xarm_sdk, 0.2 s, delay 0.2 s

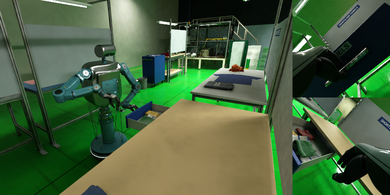R 435 -189 908, 28 13 -95, 86 40 30, 28, tips 15 25 125, 21 68 125, 4 68 126. L 369 156 689, 77 4 -64, -64 -3 -77, 5, tips 15 -37 125, 21 -58 125, 4 -55 126. Base. Camera 1432 -1012 1435, -59 73 -34, 79 62 -3
right.set_servo_cartesian([435.1, -189.2, 908.0, 162.3, 0.2, 115.1])
right.set_gripper_position(246)
right.move_thumb(14.7, 25.3, 124.9)
right.move_index(21.1, 68.0, 125.1)
right.move_middle(3.9, 68.3, 125.5)
left.set_servo_cartesian([369.3, 155.5, 688.8, -129.9, 0.1, -87.0])
left.set_gripper_position(46)
left.move_thumb(15.0, -36.5, 124.8)
left.move_index(20.8, -58.2, 125.4)
left.move_middle(4.4, -55.2, 125.9)
base.move(0.0, 0.0, 0.0)

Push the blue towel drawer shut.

right.move_thumb(14.8, 24.6, 124.8)
right.move_index(21.2, 68.8, 125.2)
right.move_middle(3.7, 68.6, 125.8)
left.set_servo_cartesian([369.5, 155.5, 689.4, -129.9, 0.0, -87.0])
left.set_gripper_position(0)
left.move_thumb(16.0, -42.2, 122.4)
left.move_index(20.8, -50.9, 123.8)
left.move_middle(4.4, -53.2, 124.6)
base.move(0.2, 0.0, 0.0)
